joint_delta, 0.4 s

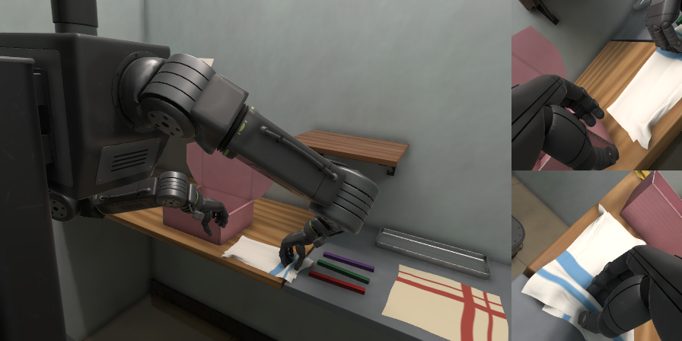R joints 43 49 -72 71 109 -56 -90, 463 -258 13, 0 -1 -100, 0 100 -1, 16, tips 12 23 104, 17 53 105, 3 51 105, -10 50 102, -23 51 92. L joints 12 11 -67 114 -29 -80 55, 375 -58 101, 26 0 -97, -94 22 -26, 33, tips 13 -17 104, 18 -62 105, 3 -62 105, -11 -62 102, -23 -64 92. Torso joints 824. Base. Camera -299 -541 528, 84 46 -29, 50 -86 7

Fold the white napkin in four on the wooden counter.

R497494501494502501496484t501506500i500494500m500492500r500492500l500492500 L501499500500501500499499t500501500i500500500m500500500r500499500l499500500 B500500500
